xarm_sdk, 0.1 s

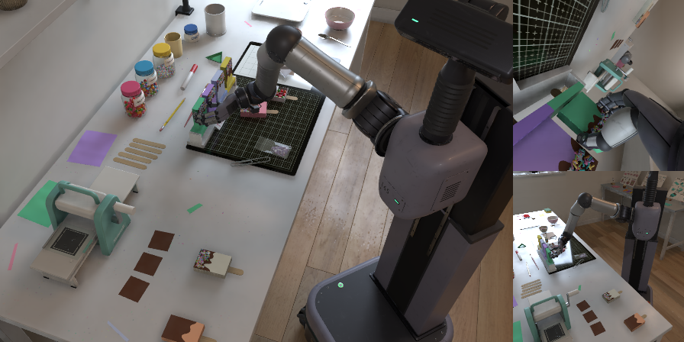R 380 -567 116, 70 -68 -23, 69 72 -6, 51, tips 15 8 104, 18 71 105, 3 71 105, -11 71 102. Base. Camera 712 510 1122, -28 -59 -75, -90 43 -1
arm.set_servo_cartesian([379.9, -566.7, 115.6, -166.3, 76.3, 149.8])
arm.set_gripper_position(534)
arm.move_thumb(15.3, 7.9, 103.7)
arm.move_index(17.6, 71.4, 105.0)
arm.move_middle(2.9, 70.7, 105.0)
arm.move_ring(-10.8, 70.5, 102.5)
base.move(0.0, 0.0, 0.0)

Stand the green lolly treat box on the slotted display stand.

arm.set_servo_cartesian([379.5, -566.3, 110.7, -166.3, 76.2, 149.8])
arm.set_gripper_position(378)
arm.move_thumb(14.9, 25.1, 101.4)
arm.move_index(17.6, 64.1, 104.1)
arm.move_middle(3.3, 64.1, 104.5)
arm.move_ring(-10.7, 68.5, 102.3)
base.move(0.1, 0.0, 0.0)
